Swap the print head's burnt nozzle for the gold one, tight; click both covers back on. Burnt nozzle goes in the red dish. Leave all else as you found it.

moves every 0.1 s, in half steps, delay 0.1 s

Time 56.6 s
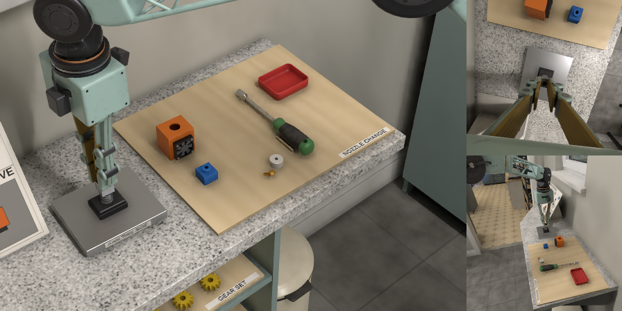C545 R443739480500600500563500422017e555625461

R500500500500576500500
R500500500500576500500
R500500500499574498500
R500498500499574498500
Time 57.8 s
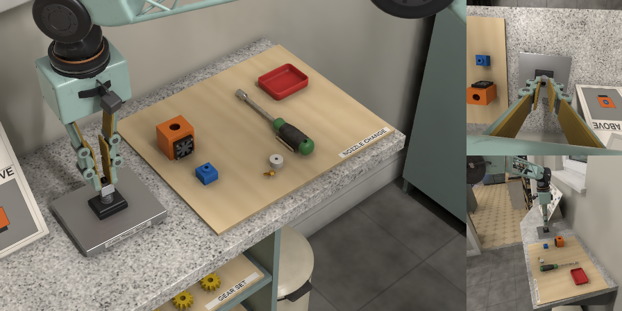C545 R443740480500600500413500451017e555625461

R500500500500574500500
R500500500500576500500
R500498500500576500500
R500500500500576500500
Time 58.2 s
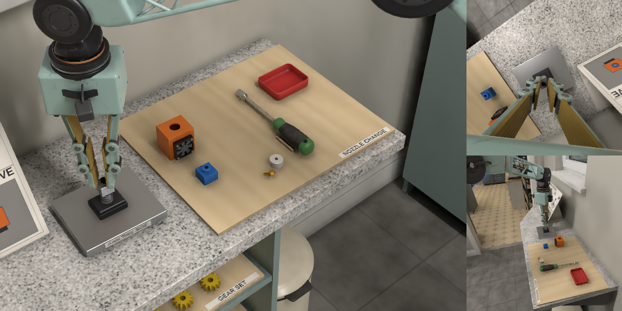C545 R443740480500600500400500506017e555625461

R500502500499574498500
R500500500500574500500
R500500500500572500500
R502498499500560500500
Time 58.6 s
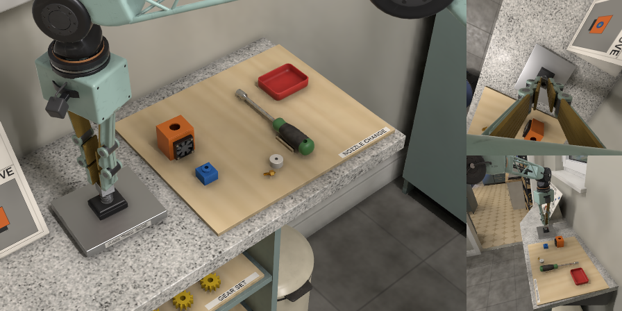C545 R443740480500600500420500560017e555625461

R500500500500542500500
R500500500500522500500
hold
hold
